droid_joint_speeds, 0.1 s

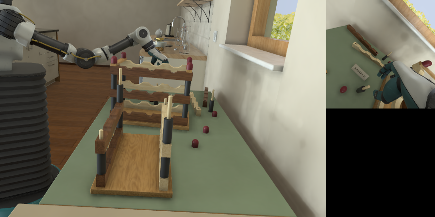R joints 67 4 57 -14 -84 24, 715 -315 183, -1 0 -100, 87 -50 -1, 39, tips 15 20 124, 24 74 126, 6 74 125, -10 40 66, -22 39 59. Torso joints 248. Base. Camera 13 -1518 455, 50 81 -32, 86 -50 7

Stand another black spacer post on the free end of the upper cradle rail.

[-0.12, -0.05, -0.01, -0.05, 0.11, 0.06, 0.60, 0.000, 0.000, 0.000, 0.000, 0.000, 0.000, 0.000, 0.000, 0.000, 0.000, 0.000, 0.000, 0.000, 0.000, 0.000, 0.000, 0.000, 0.000, 0.00]
